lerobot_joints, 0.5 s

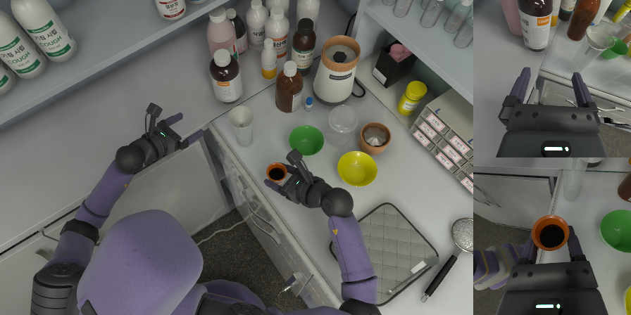R joints 28 59 -19 107 -78 56 -44, 402 -160 98, 41 76 -50, 88 -48 0, 43. L joints 36 30 -25 108 -141 51 6, 491 81 113, 79 -49 -37, -51 -86 4, 68. Torso joints 329. Camera 76 -211 923, 39 17 -90, 21 -97 -9
{"right_j1.pos": 27.8, "right_j2.pos": 59.2, "right_j3.pos": -18.6, "right_j4.pos": 106.9, "right_j5.pos": -77.6, "right_j6.pos": 56.1, "right_j7.pos": -44.2, "right_grip.pos": 64, "left_j1.pos": 35.5, "left_j2.pos": 29.6, "left_j3.pos": -24.6, "left_j4.pos": 108.5, "left_j5.pos": -140.6, "left_j6.pos": 51.3, "left_j7.pos": 6.3, "left_grip.pos": 100, "t1.pos": 329.2}

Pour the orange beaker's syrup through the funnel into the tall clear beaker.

{"right_j1.pos": 50.3, "right_j2.pos": 42.8, "right_j3.pos": -32.9, "right_j4.pos": 108.9, "right_j5.pos": -117.0, "right_j6.pos": 58.5, "right_j7.pos": 0.7, "right_grip.pos": 58, "left_j1.pos": 35.5, "left_j2.pos": 29.7, "left_j3.pos": -24.6, "left_j4.pos": 108.7, "left_j5.pos": -140.6, "left_j6.pos": 51.3, "left_j7.pos": 6.3, "left_grip.pos": 100, "t1.pos": 329.0}
